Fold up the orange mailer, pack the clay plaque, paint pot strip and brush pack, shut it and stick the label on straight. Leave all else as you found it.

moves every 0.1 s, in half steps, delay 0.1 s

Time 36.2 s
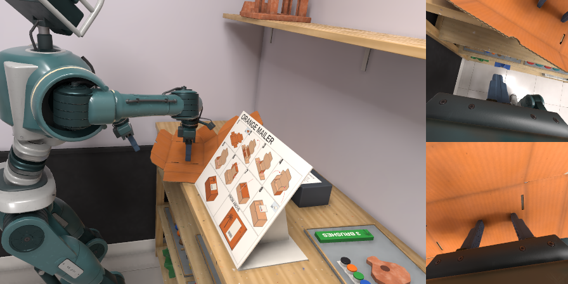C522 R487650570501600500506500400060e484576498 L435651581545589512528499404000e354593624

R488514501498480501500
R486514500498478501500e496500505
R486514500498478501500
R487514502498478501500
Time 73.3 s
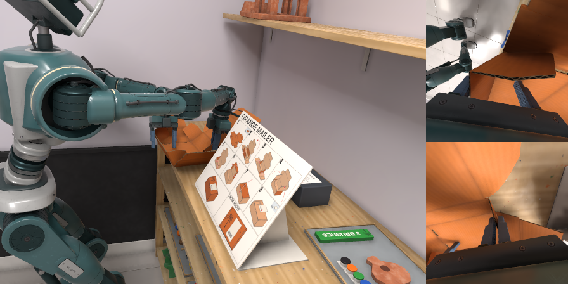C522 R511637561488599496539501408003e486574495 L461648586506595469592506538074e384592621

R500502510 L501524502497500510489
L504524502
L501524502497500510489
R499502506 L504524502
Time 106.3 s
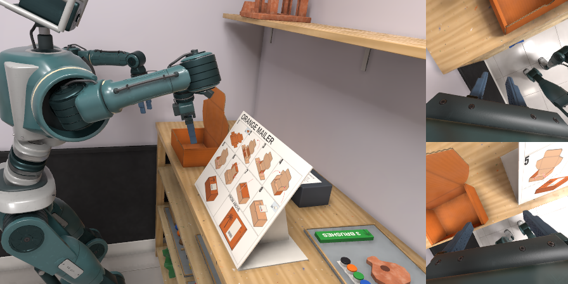C522 R491613534525597507511504401109e494544459 L439617610519598505461512409040e356571628

R500468500e500470498 L500470500e500466500
R500454500e500458498 L500456500e500458500
R500450500e499454496 L500448500e502456500
R500456500e498458498 L500456500e502460500
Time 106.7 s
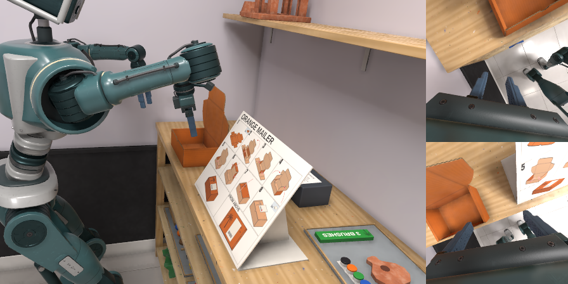C522 R491606534525597507511504401109e494538459 L438610610519598505461512409040e356565628

R500464500500500500500e500464498 L500464500e500466500
R500466500e502464498 L500466500e500466500
R500462500e502460498 L500460500e500458500
R500456500e500456500 L500456498e500454500
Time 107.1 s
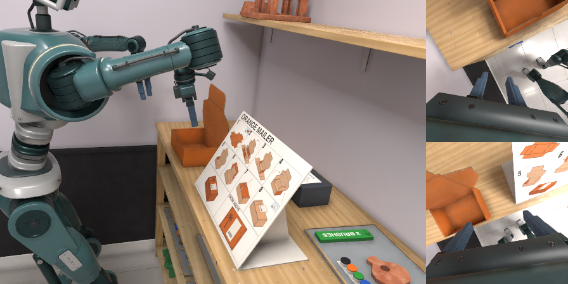C522 R491597534525597507511504401109e494530459 L439601610519598505461512409040e356557628

R500458500e500458500 L500460498e500458500
R500460500e500458500 L500462500e500460500
R500470500e502462500 L500468500e500460500
R500482500e502472500 L500480500e498472500
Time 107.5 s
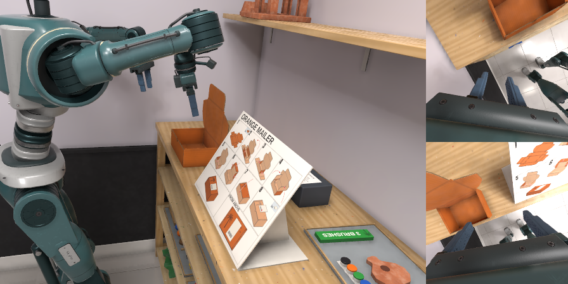C522 R491588534525597507511504401109e494519459 L439592610519598505461512409040e356546628

hold
hold
hold
hold
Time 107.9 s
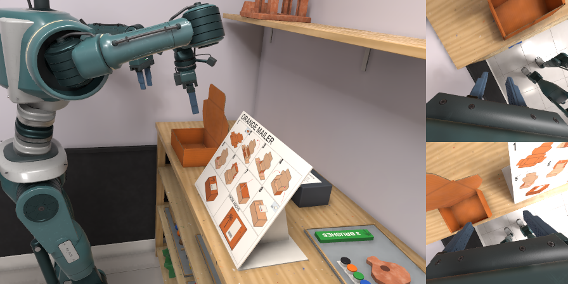C522 R491587534525597507511504401109e494518459 L439592610519598505461512409040e356545628

hold
B499499502
B498495507
B498490514
B497485521
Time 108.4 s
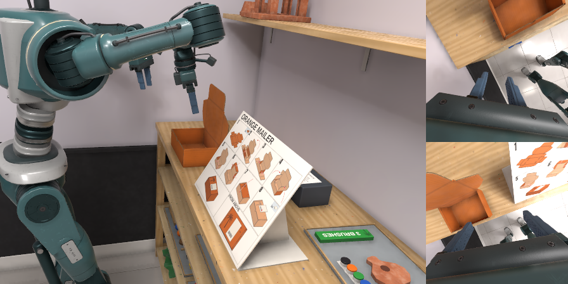C522 R491587534525597507512504401109e495518459 L437591609519598505462512408040e354545626

B495480528
L500500500 B494475534
B494471539
B493468544
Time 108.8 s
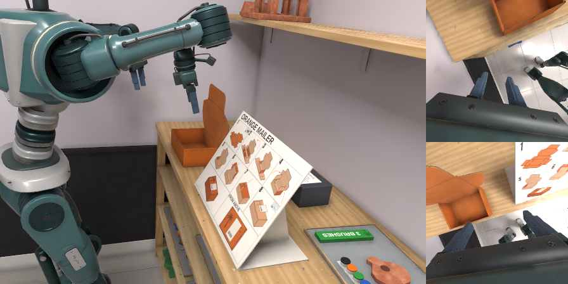C522 R490587535524597509519504402109e500518460 L431591606518598507469512406040e348545617

B492466548
B492464551
B492462553
B492461554
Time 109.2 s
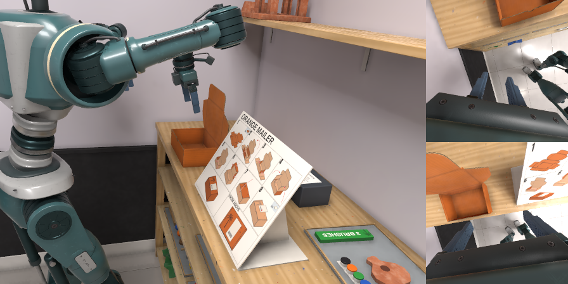C522 R489587536523597512533504406109e508518463 L421591598517598509482512402040e336545598

B492461554
B492462553
B492463552
B492465549
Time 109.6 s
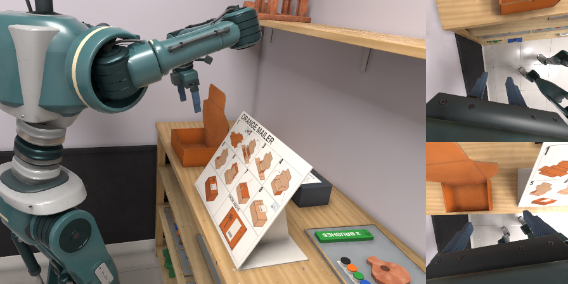C522 R487587537521597516547504412109e518518468 L410591588516598512498512401040e327545574

B493467545
B494470541
B494474536
B495479530
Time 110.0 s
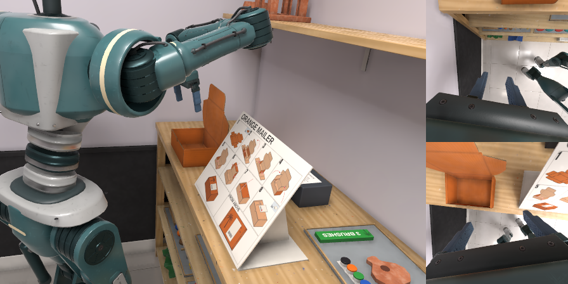C522 R486587537519597518558504419109e525518474 L403591578514598514511512401040e322545553

B496484524
B497488517
B498493510
hold
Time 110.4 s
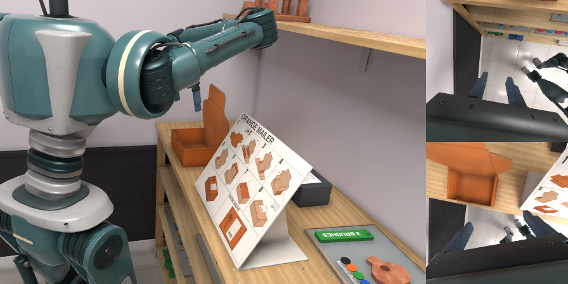C522 R485587537517597520564504424109e529518477 L399591572513598515518512402040e320545541

hold
hold
hold
hold
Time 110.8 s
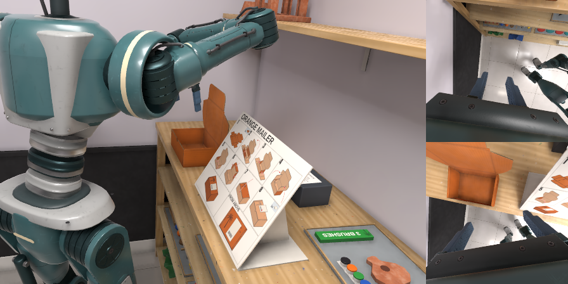C522 R484587538517597520565504424109e529518477 L398591571513598515519512403040e320545540

R537474469499504499500
R576448440497508497500
R604438430497512494500
R615448437495516493500e546490399
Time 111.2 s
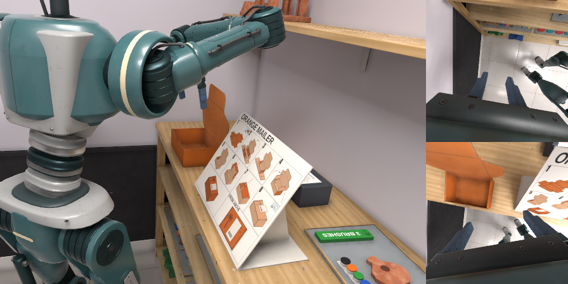C522 R494580530519597518562503422109e537516464 L398591571513598515519512403040e320545540

R620456442495518493500e539498398
R622464443497520494500e535510399
R626478439500520494500e532526399
R626490436504522493500e528536395
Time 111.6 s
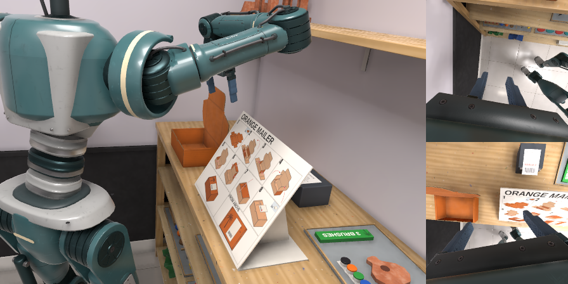C522 R516572519524596514553499415109e543516448 L398592571513598515519512403040e320545540

R620508431505522494500e521546394
R614520428507522495500
R610532424508520497500
R604542421508520500500
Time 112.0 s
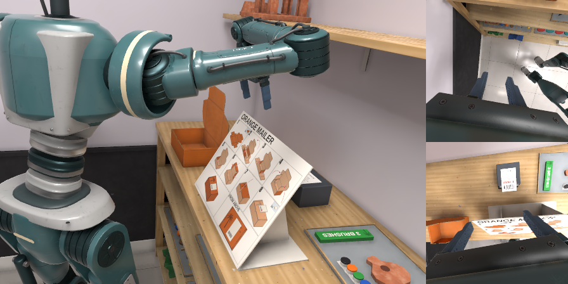C522 R541573505529595514539501408109e547526426 L398591571513598515519512403040e320545540

R600552420509520502500
R595556422509520502500
R594560423506520505500
R593560422505520507500
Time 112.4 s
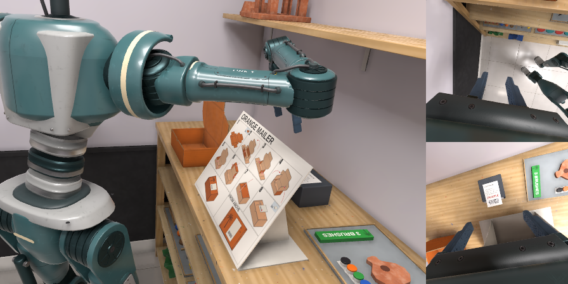C522 R562583488530594516526508404109e545541405 L398591571513598515519512403040e320545540

R593562422502518510500
R591562421501516511500e478534464
R590562419498518511500
R585564418496518510500
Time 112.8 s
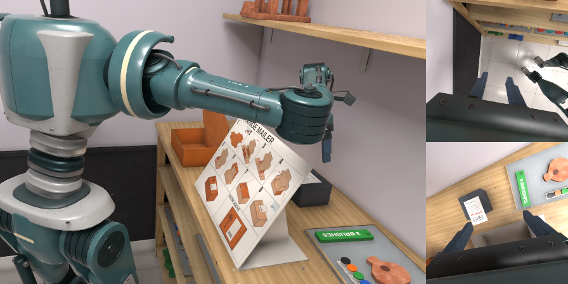C522 R582596471525596514512511401109e540549395 L398591571513598515519512403040e320545540

R579564413495518509500
R576564407493520507500
R567562399493520505500
R557562393493520499500
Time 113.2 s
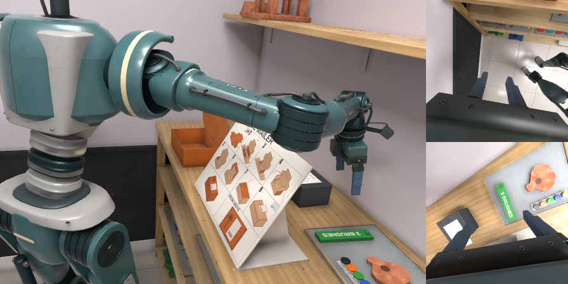C522 R599610453519598507498508400109e539550393 L398591571513598515519512403040e320545540

R543562385491522492500
R531564382490522488500
R525576390491520483500
R521584408492514485500e497492492
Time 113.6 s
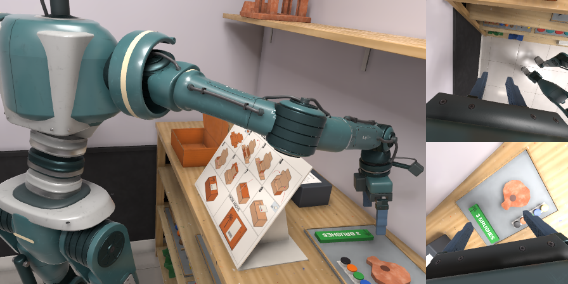C522 R609625426524597497481502402109e535552387 L398591571513598515519512403040e320545540

R513558447495508490500e503484503
R505520483
hold
hold
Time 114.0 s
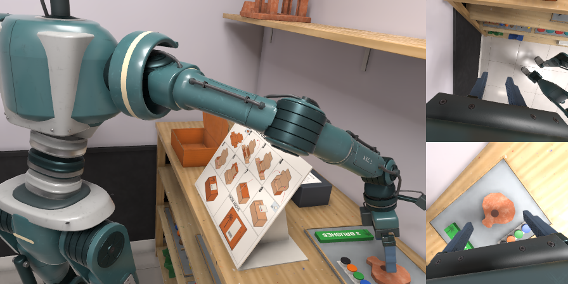C522 R611635417530595493476500403109e536550388 L398591571513598515519512403040e320545540

hold
hold
R499500501
hold
hold
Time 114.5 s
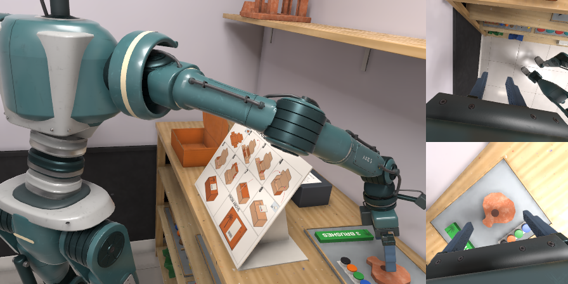C522 R611635417530595493477500403109e536550388 L398591571513598515519512403040e320545540

hold
R506522497
R512542492e524484536
R517550491e532480551
R515548492e531484558
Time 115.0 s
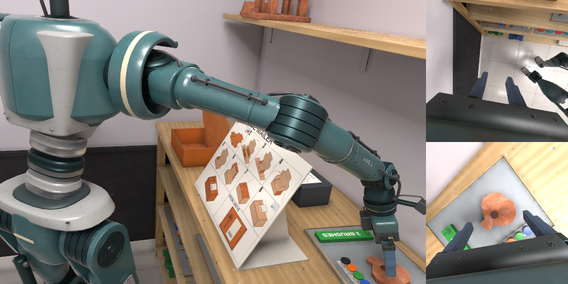C522 R612639416530595493477500403109e538549391 L398591571513598515519512403040e320545540

R514538497
R511528497
R504516498
R501506499
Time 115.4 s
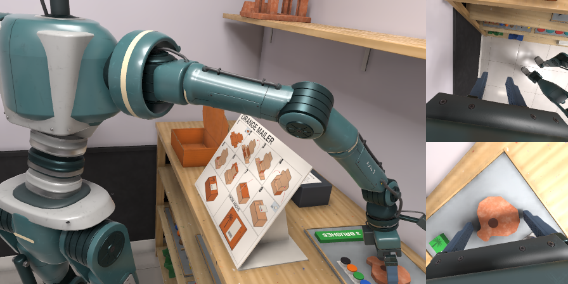C522 R615647415530595493477500403109e544547402 L398591571513598515519512403040e320544540

R500500500
R500500500500500500497
hold
R500500500500500500497
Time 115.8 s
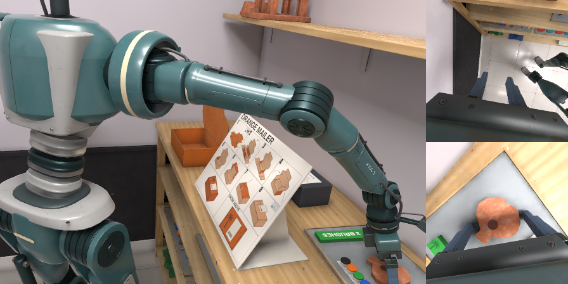C522 R615648415530595493477500403109e544547403 L398591571513598515519512403040e320544540

R500500500500500500497
hold
R500500500500500500497
hold
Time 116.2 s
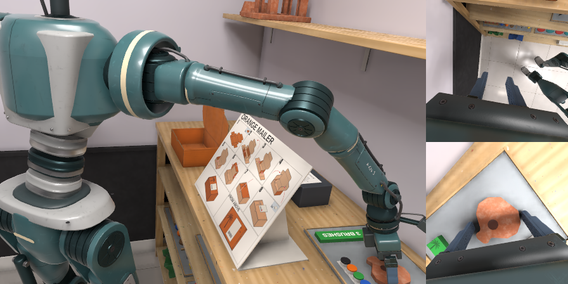C522 R615648415530595493477500403100e544547403 L398591571513598515519512403040e320544540

R500500500500500500497
hold
R500500500500500500497
hold
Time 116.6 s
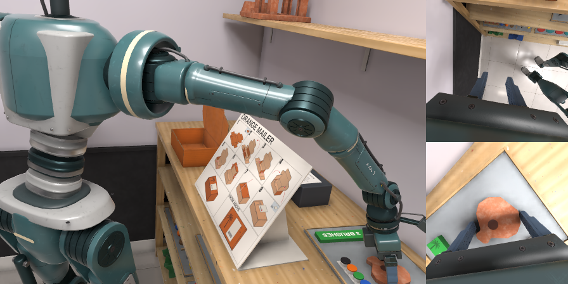C522 R615648415530595493477500403097e544547403 L398591571513598515519512403040e320544540

R500500500500500500497
hold
R500500500500500500497
hold
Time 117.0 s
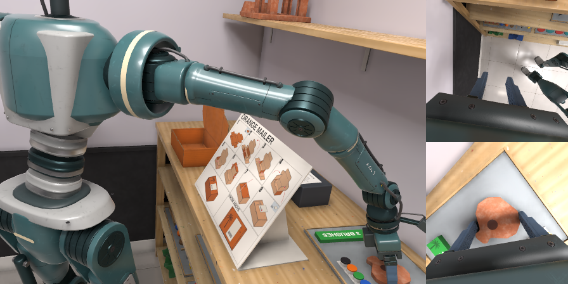C522 R615648415530595493477500403091e544547403 L398591571513598515519512403040e320544540

R500500500500500500497
hold
R500500500500500500497
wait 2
R500500500500500500497
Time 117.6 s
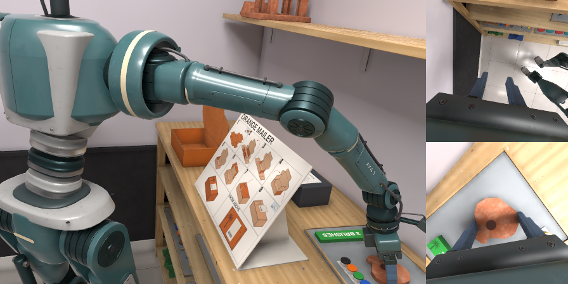C522 R615648415530595493477500403085e544547403 L398591571513598515519512403040e320544540

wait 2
R499488501
R499476501
R500460500
R497444500e476498449
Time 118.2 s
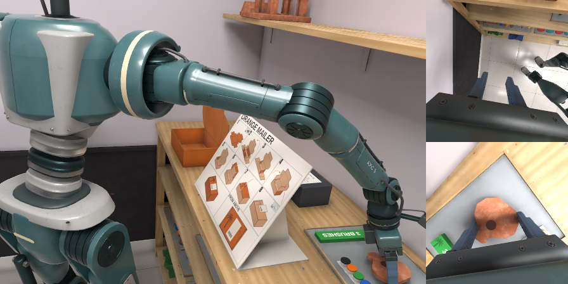C522 R615645415530595493477500403085e543547400 L398591571513598515519512403040e320544540

R487414494506492500500e458494421
R475388488508482500500e440492405
R460374485511472497500
R447374495513466495500
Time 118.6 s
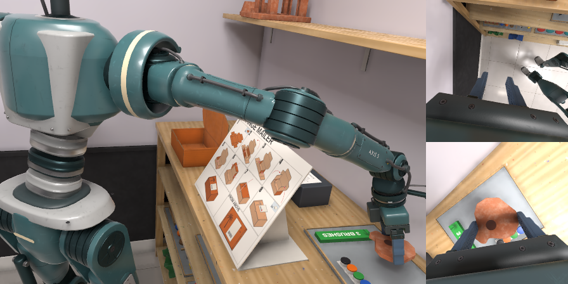C522 R612626414531595499485504401085e534546385 L398592571513598515519512403040e320544540

R438380509513464495500
R430386526511466497500
R427394544510470498500
R424402560510472498500e465496473
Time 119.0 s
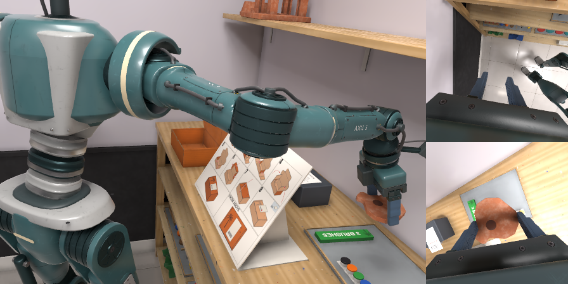C522 R597598417532593516511513401085e516543368 L398591571513598515519512403040e320545540

R423412576508476500500e481498485
R423420584506480500500e497498497
R424428593504482501500e513498506
R422436597503484503500
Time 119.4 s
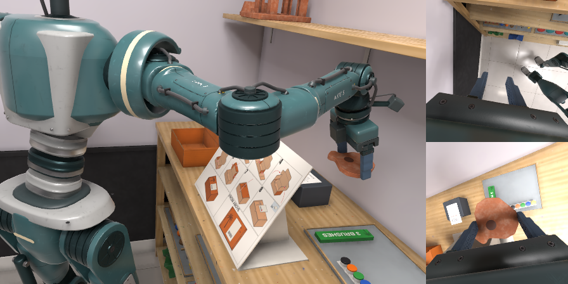C522 R583582431531592523524516404085e514543366 L398591571513598515519512403040e320544540

R420444603502486504500
R420450606502486504500
R420456606502486504500
R419462607502488504500e567498563
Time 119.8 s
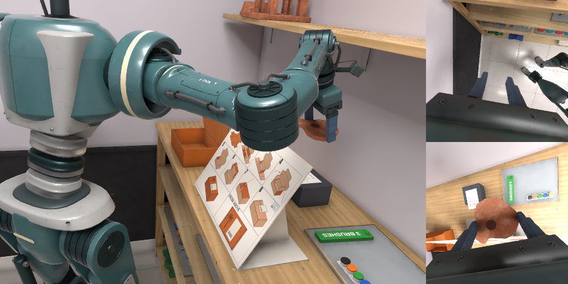C522 R565569455527592527534517408085e523541373 L398591571513598515519512403040e320545540

R416470607502488504500e570502575
R416476607502488504500e571500589
R414486606499486504500
R413494605499486504500
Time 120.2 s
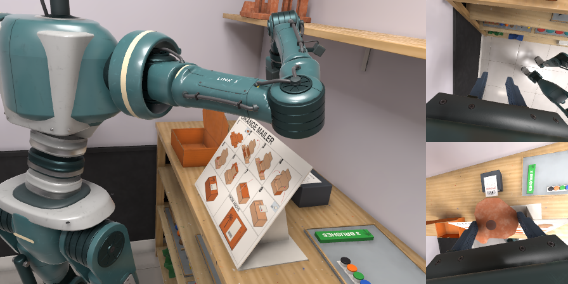C522 R550565474523593529540518410085e535541386 L398591571513598515519512403040e320545540

R413504605499486504500
R413510605500486503500
R414520603500486503500e533498627 Le499500501
R417526603500486503500
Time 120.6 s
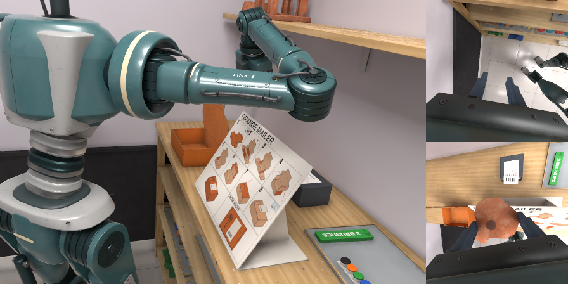C522 R532566496518594530549518415085e547541411 L398591571513598515519512403040e320545540

R421534604499484501500
R424542604499484501500
R430550604499484499500
R436556604497486497500e479516616
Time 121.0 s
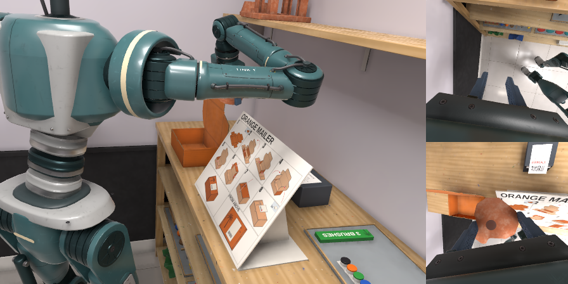C522 R515573518513594530557518420085e549542439 L398591571513598515519512403040e320545540

R444562606497486497500
R453566606497484497500
R460574604497484494500
R467578605497486492500
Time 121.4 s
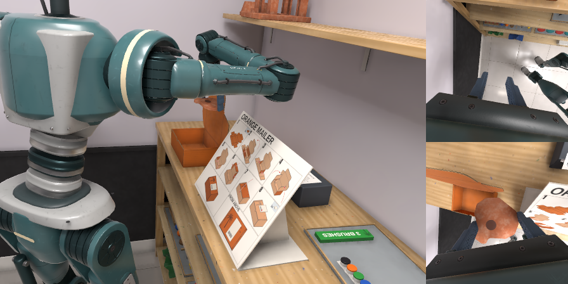C522 R504587540512595529566514426085e543547463 L398591571513598515519512403040e320544540

R472580605497486492500
R478584602497486492500
R485590597495486490500
R489596593495486490500
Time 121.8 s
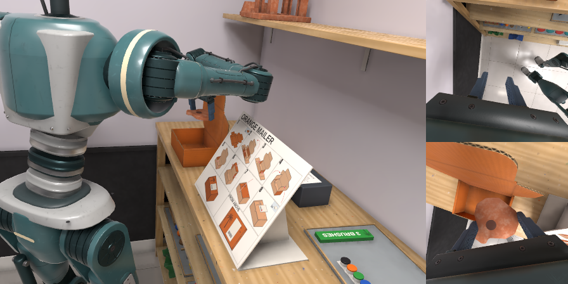C522 R497607564516595526574506433085e526555485 L398591571513598515519512403040e320544540

R494604584497488492500
R498604568497490492500
R502568540
R505524515
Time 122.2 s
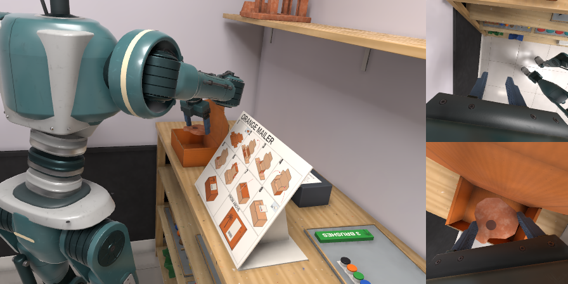C522 R495625577519595524579500438085e514562494 L398591571513598515519512403040e320544540

hold
hold
hold
hold
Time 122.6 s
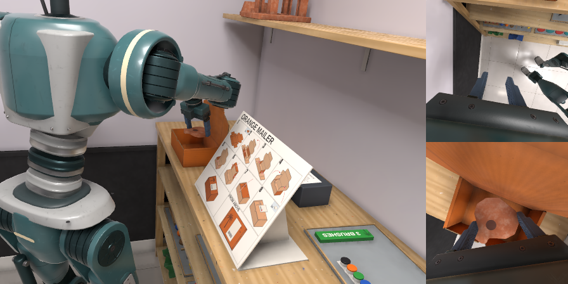C522 R496626578519595525579500438085e511563495 L398591571513598515519512403040e320544540

R500538500
R500576500
R500596500
R501588501e469536504
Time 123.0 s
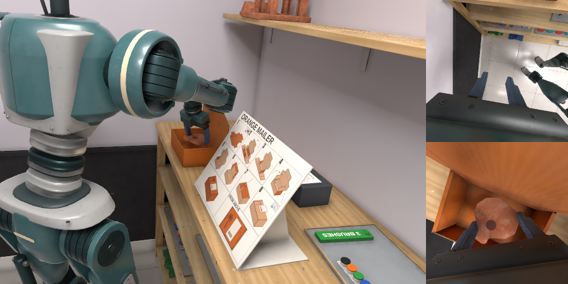C522 R496636578519595524579500438085e509567495 L398591571513598515519512403040e320544540

R500568500e475526504
R500542500500500500519
R500518500
hold
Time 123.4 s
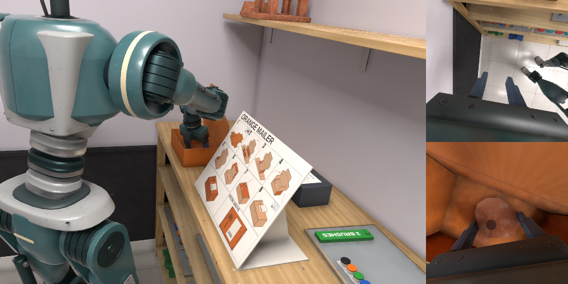C522 R496649578519595524579500438095e503573495 L398591571513598515519512403040e320545540

hold
R500498500
R500486500
R500468500
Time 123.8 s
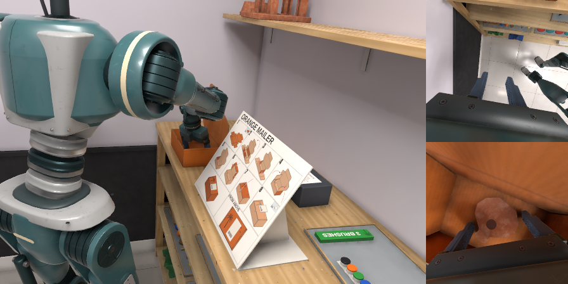C522 R496649578519595524579500438104e503573495 L398591571513598515519512403040e320545540

R499440499
R496420499
R496410499
R495408493500500500497e532452497
